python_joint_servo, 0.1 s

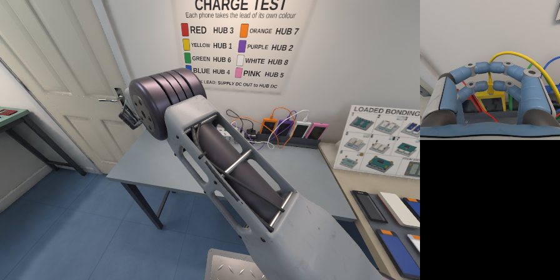R joints -53 61 64 -106 53 -133, 951 583 1065, 99 3 -16, 1 -99 -16, 0, tips 19 -7 130, 18 6 131, -18 11 129, -18 -11 129. Torso joints 438. Base. Head 9 42. Camera 282 203 1415, 73 11 -67, 15 -99 0
arm.servo_j([-0.924, 1.061, 1.122, -1.854, 0.927, -2.329])
arm.gripper.move(0.000)
arm.move_thumb(0.019, -0.007, 0.130)
arm.move_index(0.018, 0.006, 0.131)
arm.move_middle(-0.018, 0.011, 0.129)
arm.move_ring(-0.018, -0.011, 0.129)
torso.move(0.438)
base.move(0.000, 0.000, 0.000)
head.move(0.151, 0.740)

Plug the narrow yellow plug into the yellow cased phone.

arm.servo_j([-0.915, 1.127, 1.087, -2.055, 0.988, -2.313])
arm.move_thumb(0.019, 0.007, 0.120)
arm.move_index(0.018, -0.015, 0.115)
arm.move_middle(-0.018, -0.010, 0.116)
arm.move_ring(-0.018, 0.010, 0.116)
head.move(0.150, 0.740)
